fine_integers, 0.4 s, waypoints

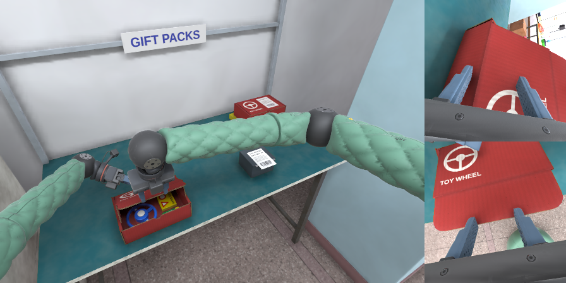R 647 310 218, 24 4 -97, 16 -99 0, 56. L 810 351 100, -33 -85 -40, -65 -10 76, 68. Base. Camera 148 303 773, 75 -26 -61, -32 -95 1
64700,30974,21795,-30888,-2477,-3757,5584,81007,35053,10001,17567,-9253,1476,6787,0,0,0

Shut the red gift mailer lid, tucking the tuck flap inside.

64486,30963,21640,-30165,-2398,-6908,5583,80894,34830,9894,17591,-9276,1486,6787,-3,-3,-1
